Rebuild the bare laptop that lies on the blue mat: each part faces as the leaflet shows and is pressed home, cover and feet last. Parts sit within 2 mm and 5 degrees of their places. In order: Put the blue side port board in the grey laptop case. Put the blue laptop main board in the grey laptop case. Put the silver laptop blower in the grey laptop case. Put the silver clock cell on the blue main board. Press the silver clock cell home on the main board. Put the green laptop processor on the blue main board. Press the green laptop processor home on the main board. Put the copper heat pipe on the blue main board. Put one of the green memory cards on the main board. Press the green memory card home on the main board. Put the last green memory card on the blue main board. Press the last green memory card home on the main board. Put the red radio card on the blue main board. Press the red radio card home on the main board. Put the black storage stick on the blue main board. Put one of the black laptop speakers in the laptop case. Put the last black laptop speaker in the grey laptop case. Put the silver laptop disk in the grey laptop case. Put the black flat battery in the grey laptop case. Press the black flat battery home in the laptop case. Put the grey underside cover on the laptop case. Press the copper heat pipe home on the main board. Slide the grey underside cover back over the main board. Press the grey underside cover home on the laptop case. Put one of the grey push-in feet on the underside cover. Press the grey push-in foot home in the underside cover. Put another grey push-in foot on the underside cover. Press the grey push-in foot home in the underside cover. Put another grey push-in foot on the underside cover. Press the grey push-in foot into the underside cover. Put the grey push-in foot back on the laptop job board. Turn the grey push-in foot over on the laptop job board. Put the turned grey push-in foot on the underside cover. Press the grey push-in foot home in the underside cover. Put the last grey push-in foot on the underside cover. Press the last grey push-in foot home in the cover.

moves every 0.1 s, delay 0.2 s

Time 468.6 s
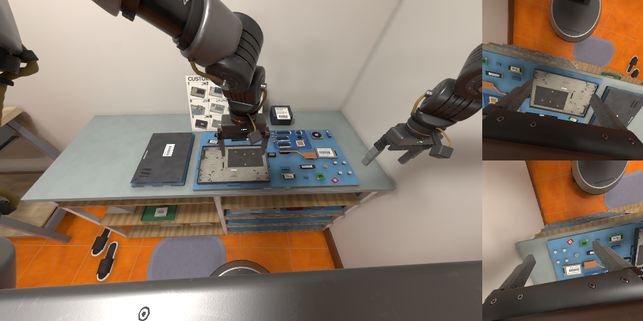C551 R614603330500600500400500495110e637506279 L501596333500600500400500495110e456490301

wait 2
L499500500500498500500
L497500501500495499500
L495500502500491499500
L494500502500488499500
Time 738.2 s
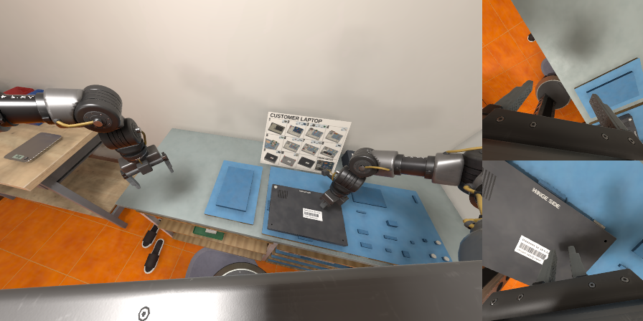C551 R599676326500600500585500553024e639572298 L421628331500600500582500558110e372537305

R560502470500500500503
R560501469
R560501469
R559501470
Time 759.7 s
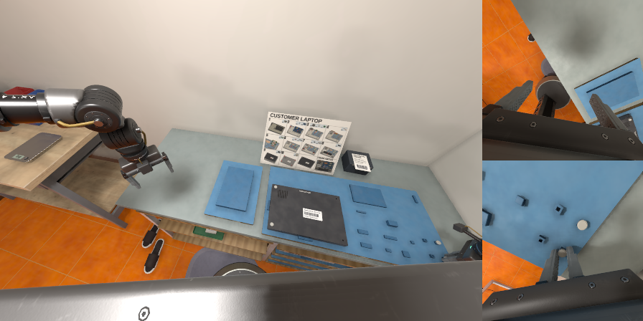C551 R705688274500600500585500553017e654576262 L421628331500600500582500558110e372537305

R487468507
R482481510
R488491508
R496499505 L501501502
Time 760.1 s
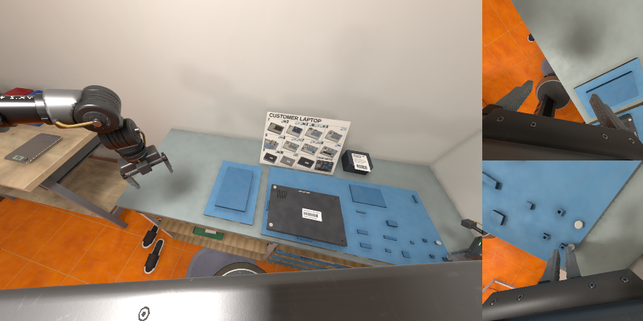C551 R702679275500600500585500553012e656565257 L420628331500600500582500558110e370537304

L503501503
hold
hold
hold
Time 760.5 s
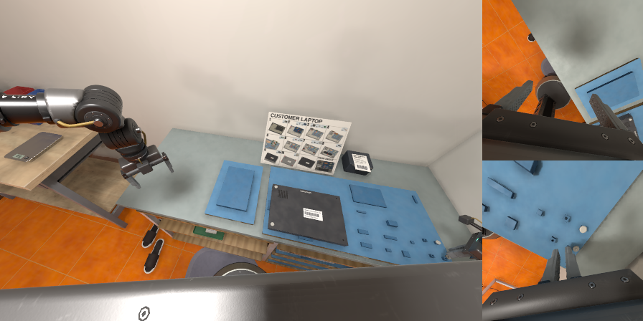C551 R701676278500600500585500553012e658564257 L421628331500600500582500558110e372537305

hold
R499498500499498498500
R501498501497494496503
R504500502494489492500
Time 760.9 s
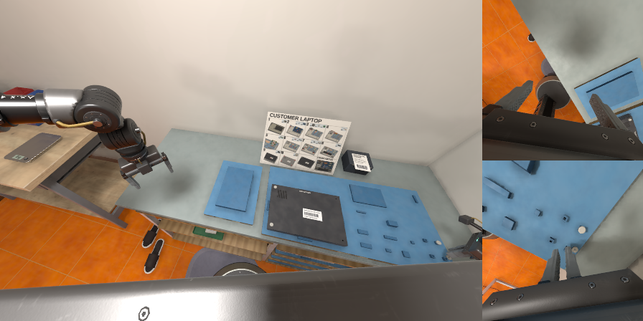C551 R700677277500600500585500553012e657564256 L420628331500600500582500558110e371537304

R507501501490484488507
R510500500486480485500
R510499500483476483505
R509499500482478485500
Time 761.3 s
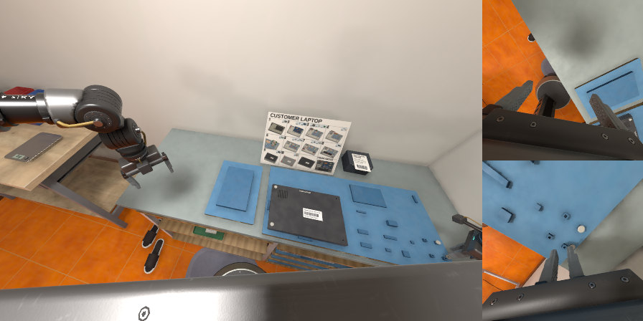C551 R702676278510599493576496564019e657563258 L421628331500600500582500558110e372537305

R509501501484482487500
R508505501488487491500
R506509501492492495500
R504512501
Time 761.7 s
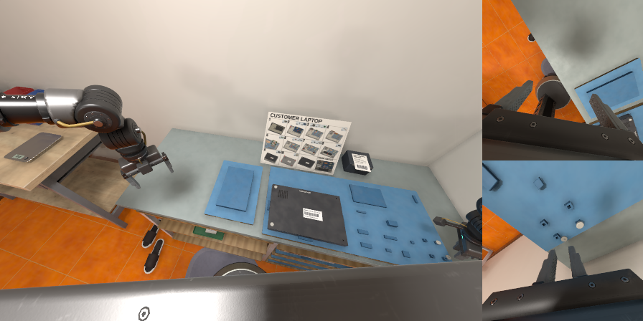C551 R706675277534591478554500584024e656566264 L421628331500600500582500558110e372537305

R502512501498499499503
R501512501
R499511502
R500508501
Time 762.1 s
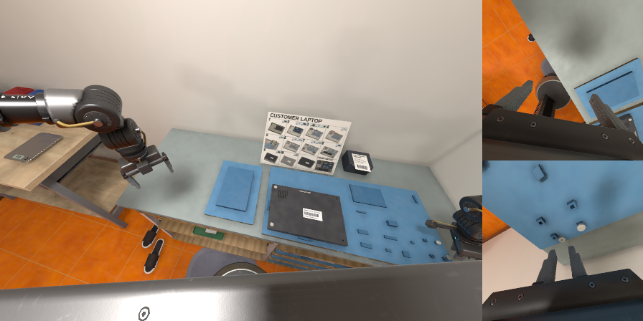C551 R708679277540588474548504588025e654570269 L421628331500600500582500558110e372537305

R500506501
R500504501
R500503501
hold
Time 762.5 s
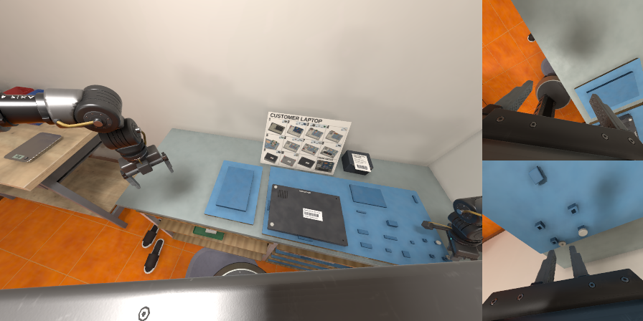C551 R708682277540588474548504588027e653573271 L421628331500600500582500558110e372537305

hold
hold
hold
hold
R500499501502503500500
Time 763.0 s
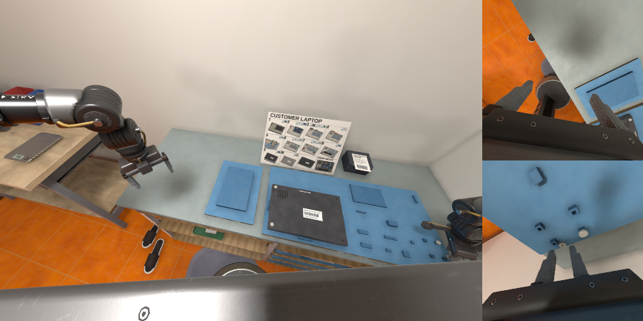C551 R708682277540588474548504588027e653573271 L421628331500600500582500558110e372537305

R500496501504506499500
R501494500507513499500
R500495500510519499500
R501497500514526499500
R500500501516531500500
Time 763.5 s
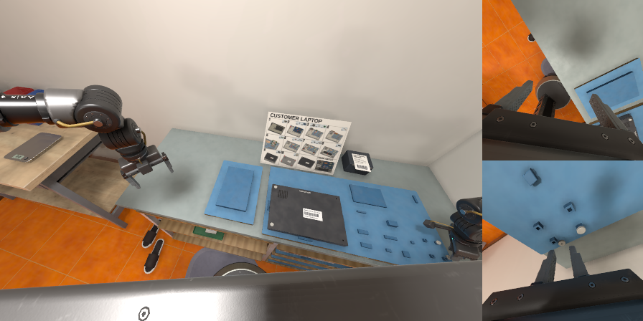C551 R708681277539589475555499584027e654571269 L421628331500600500582500558110e372537305

R501502501517535500500
R501502501517537500500
R501502501516538501500
R500501501515538502500
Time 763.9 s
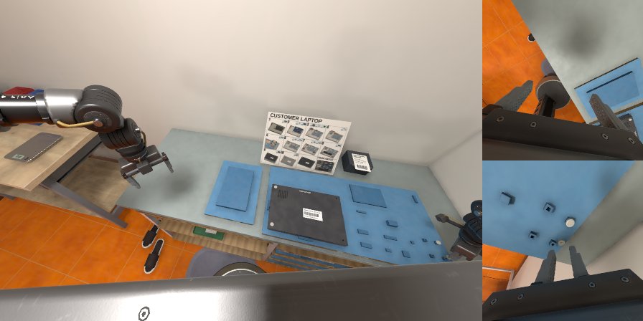C551 R708680277530593480584484553027e655570265 L421628331500600500582500558110e372537305

R501502500513538502500
R501502500512539503500
R501502501511539504500
R500501501511539504500
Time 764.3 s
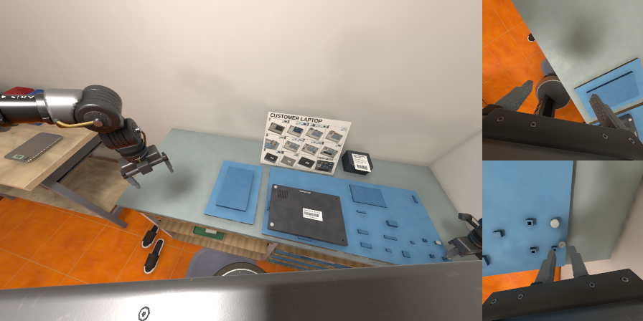C551 R708680277520597487598480499027e655570263 L421628331500600500582500558110e372537305

R500501500509539504500
R501501500508538505500
R501501501506532505500
R501502501505526504500
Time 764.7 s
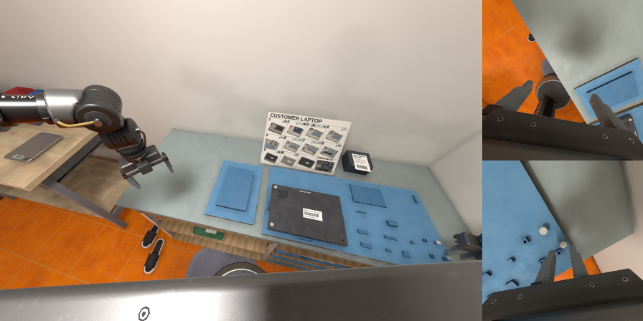C551 R708680276509599494583489446027e655572261 L421628331500600500582500558110e372537305

R501502501503518503500
R502501500501511502500
R502502501500505501500
R501503501500502501500
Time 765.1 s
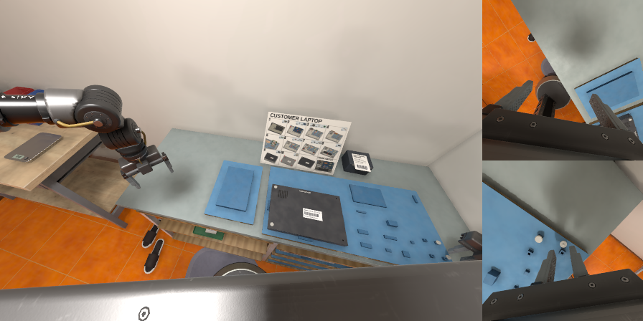C551 R709681276502600499557498418027e655576261 L421628331500600500582500558110e372537305

R500505501
R501505501
R501506501
R501505501
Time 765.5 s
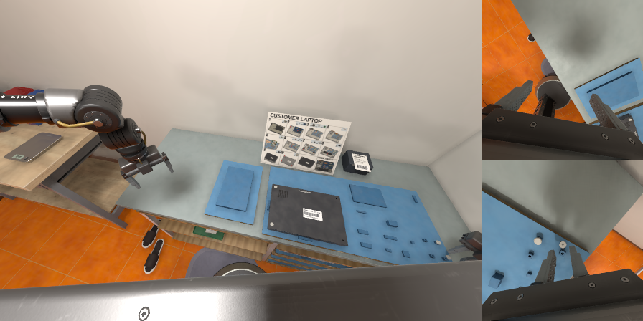C551 R709681276500600500553500415027e654578262 L421628331500600500582500558110e372537305

R500504501
hold
R500502502
hold
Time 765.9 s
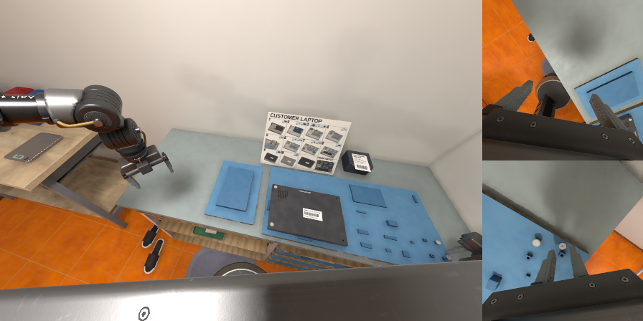C551 R709683276500600500553500415027e653580262 L421628331500600500582500558110e372537305

hold
hold
hold
R502508501500500500497e500502498
R503514501500500500495e496512500
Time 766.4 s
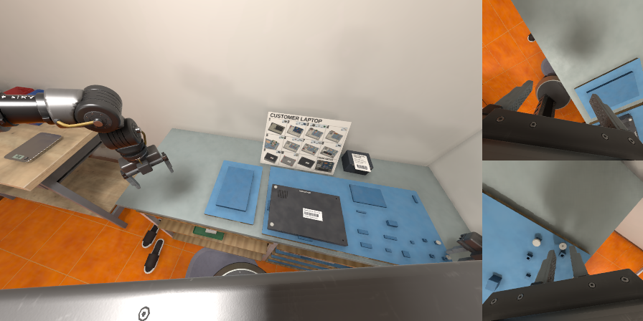C551 R709683276500600500553500415027e653580263 L421628331500600500582500558110e372537305

R501517502e492521501
R501515502
R501510501
hold
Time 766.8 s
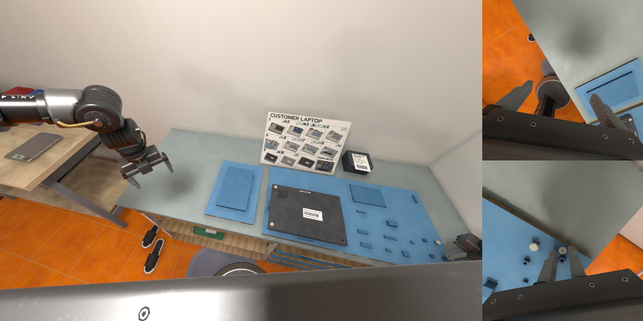C551 R710687276500600500553500415022e651585264 L421628331500600500582500558110e372537305

hold
R501501501500500500496
hold
hold
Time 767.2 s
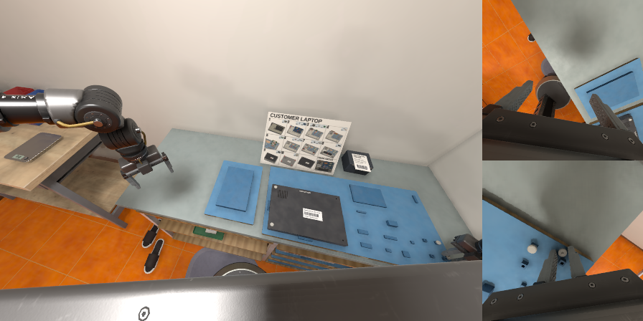C551 R710689276500600500553500415022e649589265 L421628331500600500582500558110e372537305

hold
R500502502500500500495
hold
R501501501
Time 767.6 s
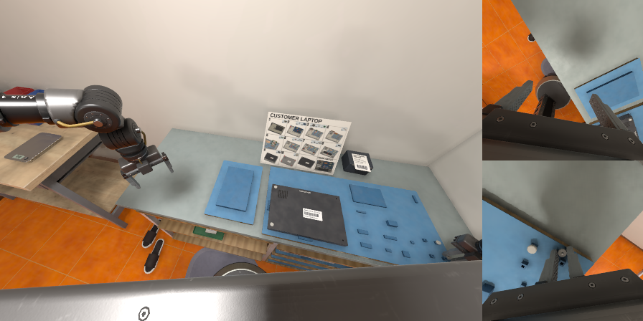C551 R710689276500600500553500416015e649590265 L421628331500600500582500558110e372537305

hold
R501501501500500500497
hold
hold
R501496501
